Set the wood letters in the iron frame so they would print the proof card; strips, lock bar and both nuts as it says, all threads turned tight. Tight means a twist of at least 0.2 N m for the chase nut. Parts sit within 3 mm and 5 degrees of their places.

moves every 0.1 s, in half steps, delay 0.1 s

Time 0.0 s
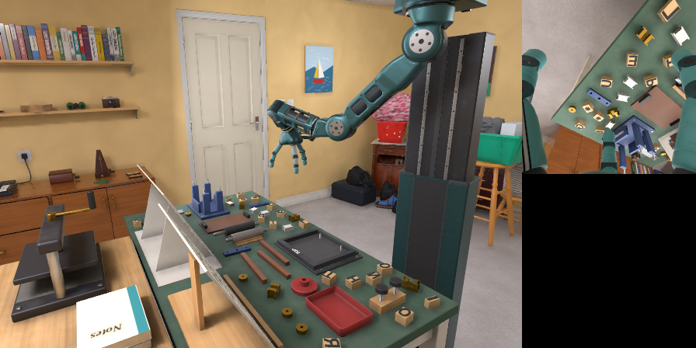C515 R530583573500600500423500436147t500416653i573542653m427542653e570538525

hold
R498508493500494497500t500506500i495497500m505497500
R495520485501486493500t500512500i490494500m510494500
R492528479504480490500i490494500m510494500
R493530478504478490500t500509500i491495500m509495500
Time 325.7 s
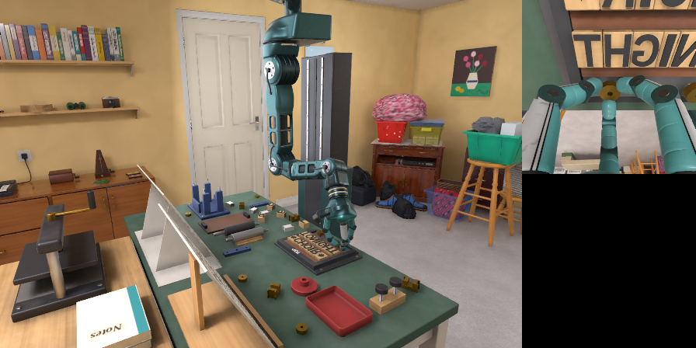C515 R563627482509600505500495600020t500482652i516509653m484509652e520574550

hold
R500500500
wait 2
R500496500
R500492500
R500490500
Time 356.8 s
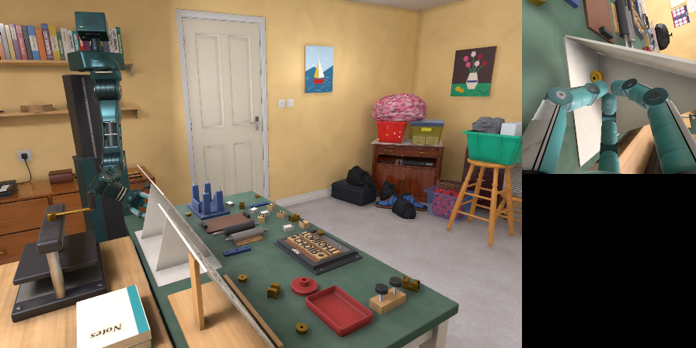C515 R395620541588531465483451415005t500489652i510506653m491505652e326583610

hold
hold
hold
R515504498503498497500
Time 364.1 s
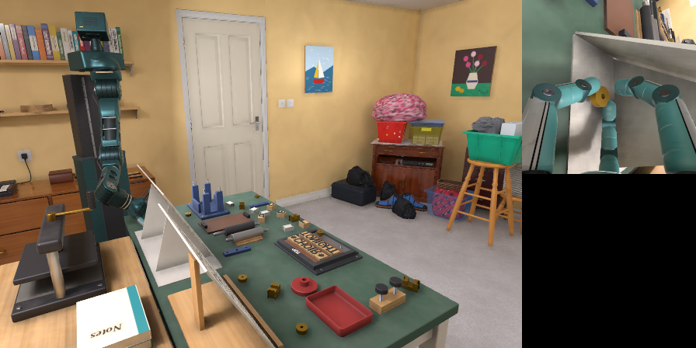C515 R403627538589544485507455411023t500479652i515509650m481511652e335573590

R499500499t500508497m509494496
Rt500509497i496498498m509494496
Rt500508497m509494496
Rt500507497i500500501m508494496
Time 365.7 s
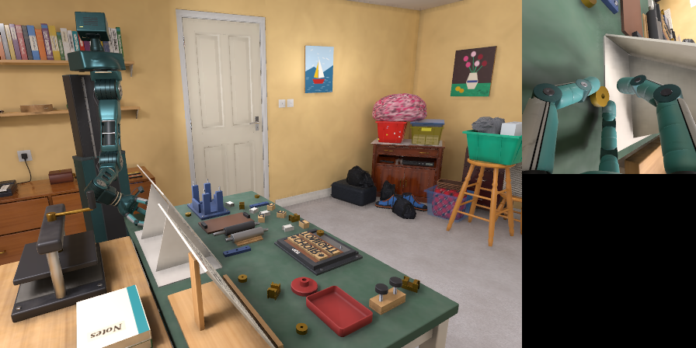C515 R388627548588544485507455411026t500479653i517510652m480511653e327581604

R488508516t500506498i496497498m507495497
R497510503t500507497i494497497m508495496
R500510500t500505498i497498498m507495497
Rt500504498i500500501m505496497
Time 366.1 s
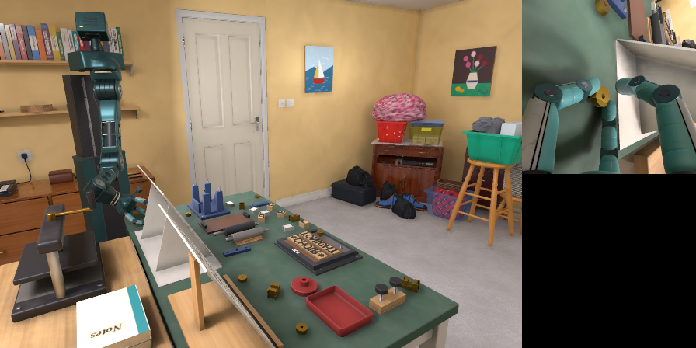C515 R385629552589544485507455411022t500480652i514508650m481511653e325583609

R500502500i502501501m505497498
hold
hold
Rt500503499m504497499
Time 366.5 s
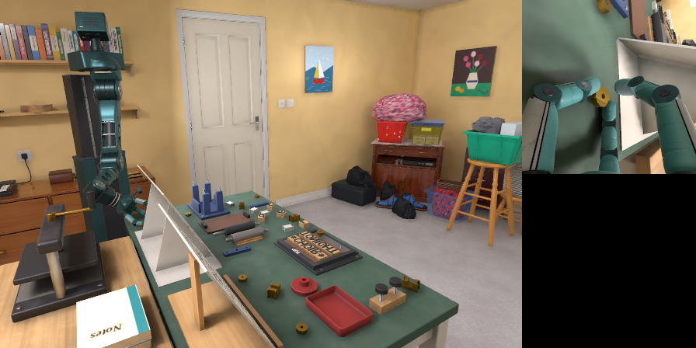C515 R385629552589544485507455411023t500479652i515508650m481511652e325583609

Rt500501500m501499500
Rt500499500m499500500
Rt500499500i501501500
Rt500498499i502501500m498501499
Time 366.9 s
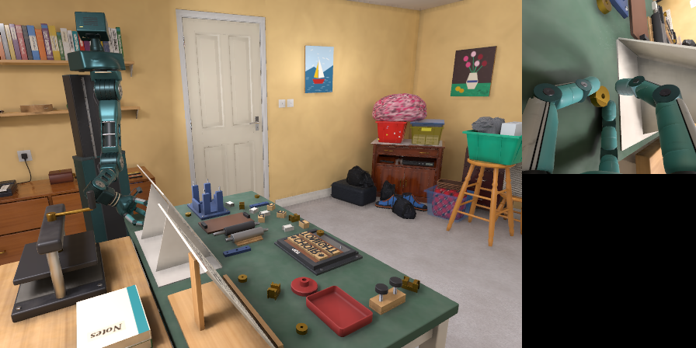C515 R385629552589544485507455411024t500478653i515509650m480511653e325583609

Rt500497499i503502500m498501499
Rt500496500i503502501m497502500
Ri503502500
hold
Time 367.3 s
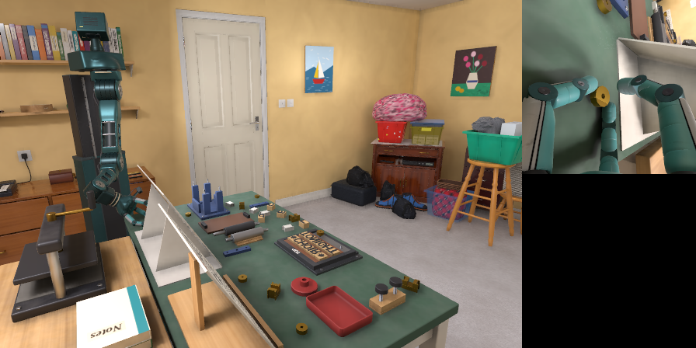C515 R385629552589544485507455411030t500475652i518510651m478512652e325583609

Ri502501500
R500500500
Rm498501500
hold
R500498500
R494492500
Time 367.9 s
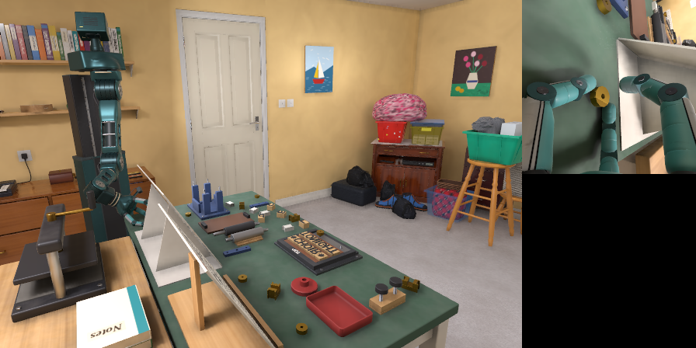C515 R385629552589544485507455411034t500474652i520512651m477513652e325583609

R490486502
R485474502i502501501m501500500
R483462504
R485460502i502501501
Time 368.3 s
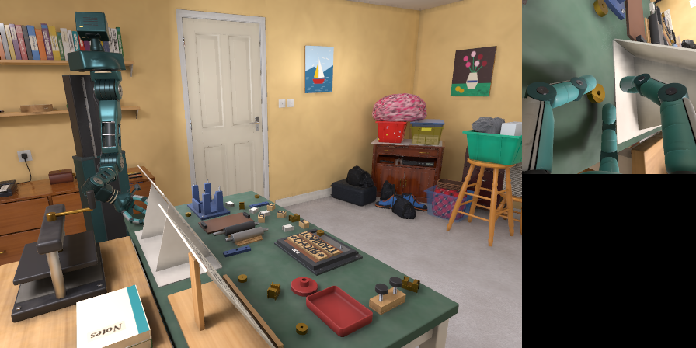C515 R382624553588544485507455411035t500474652i521512651m477514652e324583611

R492474501i502501501
R497490500
hold
hold
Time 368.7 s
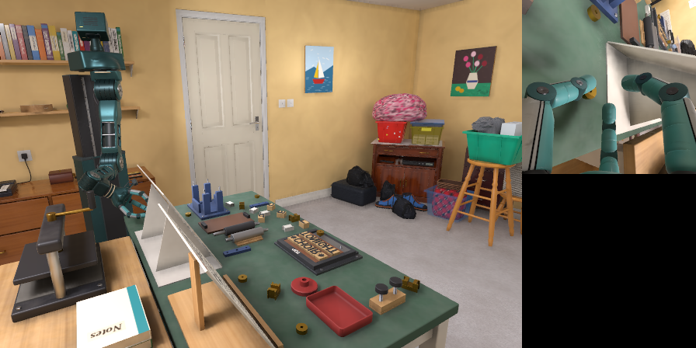C515 R381621553588544485507455411036t500474652i523513652m477513652e324583611

R516492506489492503500
R532484515478484510500
R548478524467472513500
R557476529458464517500
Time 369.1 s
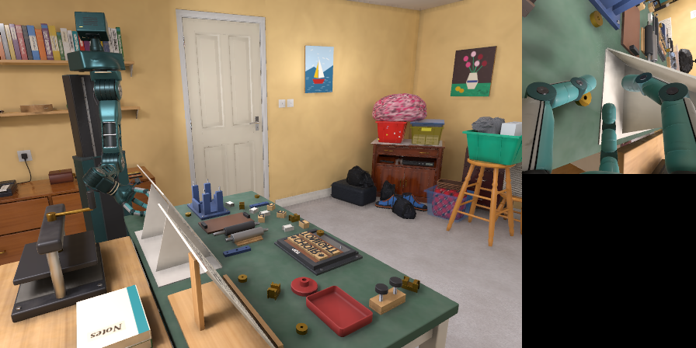C515 R385619555588547487516446417036t500474652i523513652m477513652e325584612

R560476532457460515500
R556480534458456511500
R552484532461452508500
R549486530462450506500
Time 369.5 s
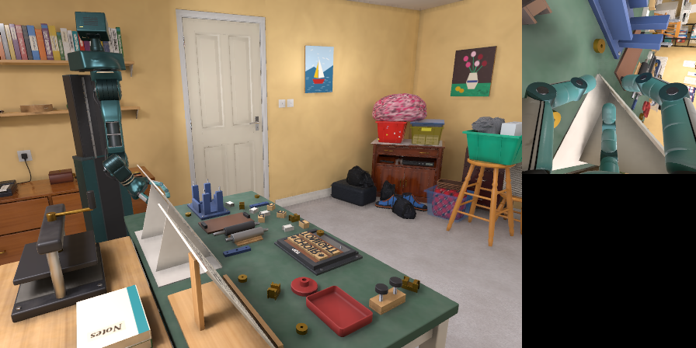C515 R399614563585553500547426451036t500474652i523513652m477513652e331583613

R548484527465450506500
R545484524465448506500
R540482522466448505500
R535478521466448505500
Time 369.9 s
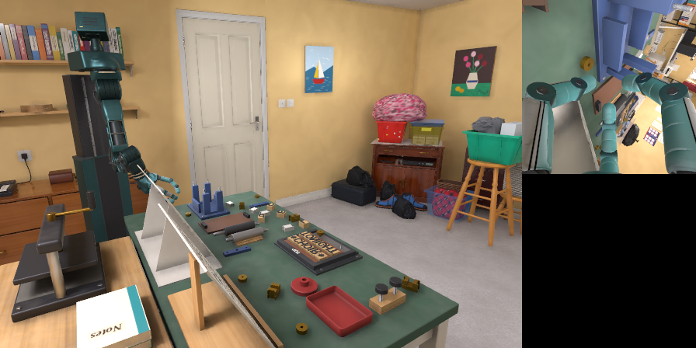C515 R408611568579559517561421492036t500474652i523513652m477513652e338581610

R532472521466448505500
R530470521466448505500
R528468522465450504500
R526466525463450505500
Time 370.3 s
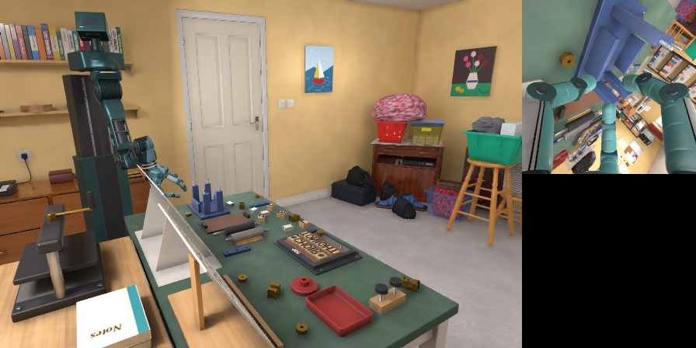C515 R414605573567568529559427535036t500474652i523513652m477513652e345579608

R524462527463452505500
R523462528462452506500
R524464530462452509500
R526466534462452512500
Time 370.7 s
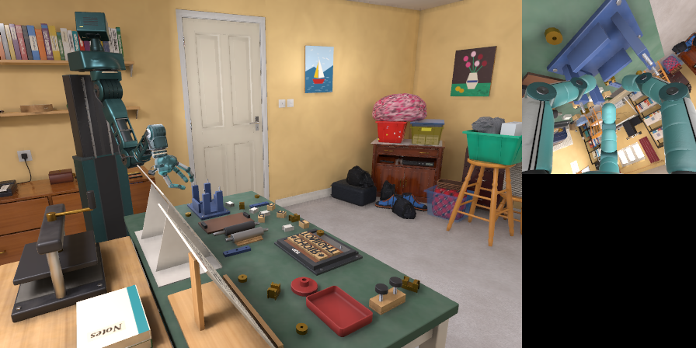C515 R419597579552580530543445572036t500474652i523513652m477513652e352577610

R532470539464452513500
R541478544464452513500
R550484549465452515500
R553492552464452516500
